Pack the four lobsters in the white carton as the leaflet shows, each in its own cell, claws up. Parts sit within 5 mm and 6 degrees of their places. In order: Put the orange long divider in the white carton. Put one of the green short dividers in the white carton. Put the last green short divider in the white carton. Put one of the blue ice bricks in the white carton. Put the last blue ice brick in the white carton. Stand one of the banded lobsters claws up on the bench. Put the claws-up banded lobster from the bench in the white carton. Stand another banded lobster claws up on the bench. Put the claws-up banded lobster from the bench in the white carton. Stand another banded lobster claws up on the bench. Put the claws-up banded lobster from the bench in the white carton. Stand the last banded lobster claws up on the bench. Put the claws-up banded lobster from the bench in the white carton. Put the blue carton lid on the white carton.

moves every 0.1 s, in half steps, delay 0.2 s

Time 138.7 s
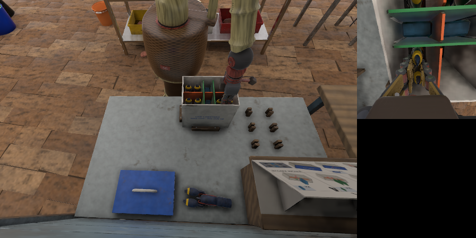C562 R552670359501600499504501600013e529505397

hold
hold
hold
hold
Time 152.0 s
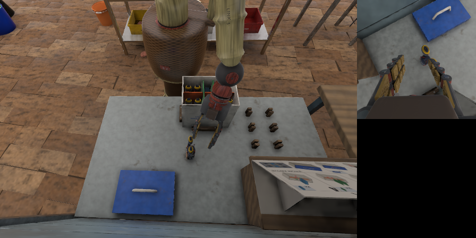C562 R520654307481591463411500545060e514503387

R478492498521478493500
R478492498521478493500
R477494500523476493500
R473492499529468493500
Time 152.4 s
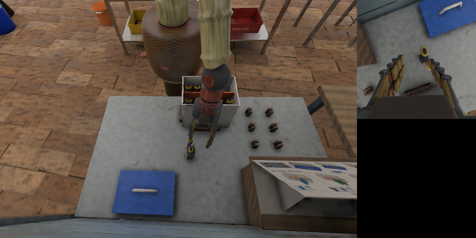C562 R517653306491596472405500532060e509501384

R471492497535464492500
R476492498531470494500
R482494501521478496500
hold
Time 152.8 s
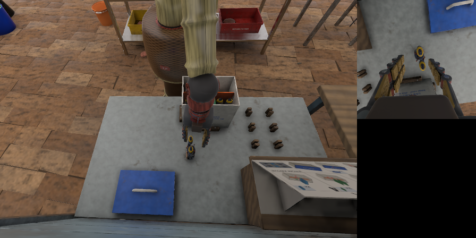C562 R512652305499600490401500513060e502503380

hold
hold
hold
R497496500
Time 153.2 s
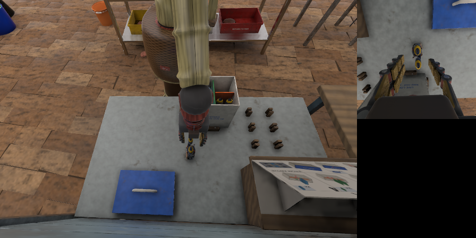C562 R510652305501600500400501503060e500506377

hold
hold
R497496500
hold
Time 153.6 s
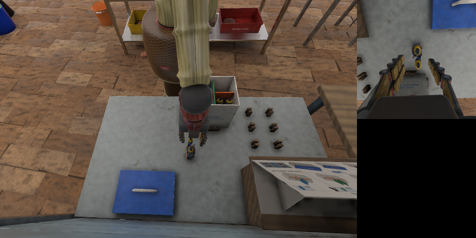C562 R509652305501600500400501503060e500506377

hold
hold
R499514507500500500482
R500530510
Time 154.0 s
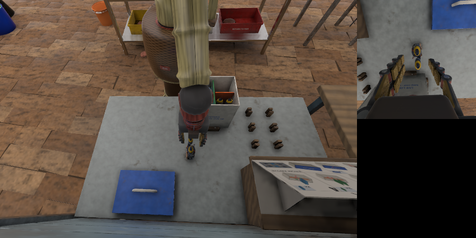C562 R509651305501600500400501503060e500506377

R500552513500498500500
R500560510
R498564509
R499552504
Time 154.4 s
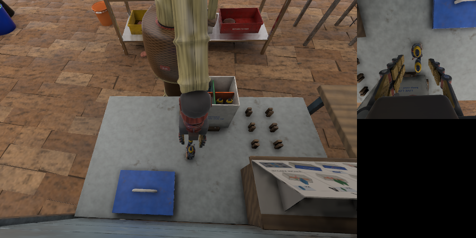C562 R509661306500600500400500502056e501511373

R499538504
R499524504
R497510503
hold
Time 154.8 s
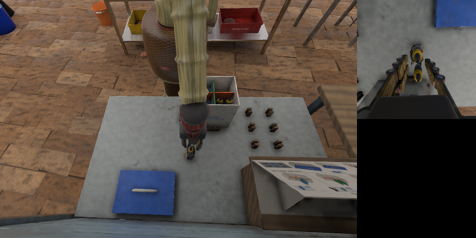C562 R509670306500600500400500502042e501517370

R499496502
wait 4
R501496506
hold
hold
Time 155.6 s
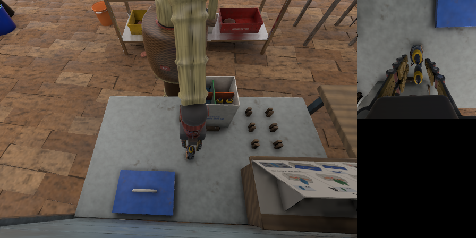C562 R509671306501600500400501502042e501517369

hold
R499496502500500500467
hold
hold
hold
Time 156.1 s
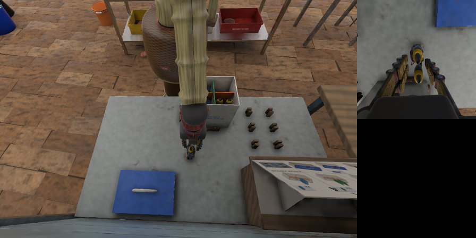C562 R510671307500600500400500502042e501517369

hold
hold
hold
hold
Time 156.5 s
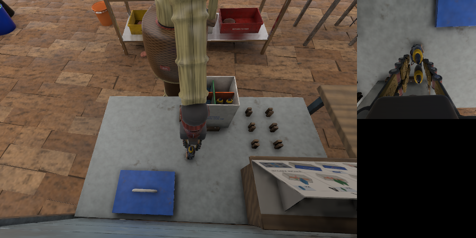C562 R510671307500600500400500502025e501517369

hold
hold
R499492502
R499478502
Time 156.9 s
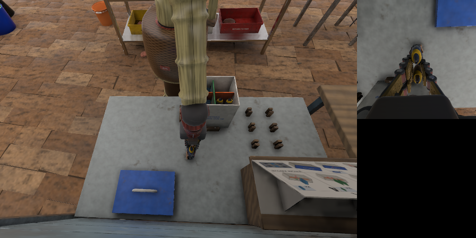C562 R510671307500600500400500502017e501517369

R500456503
R501424506499502502500
R504400511500508500500
R511388522500520500500
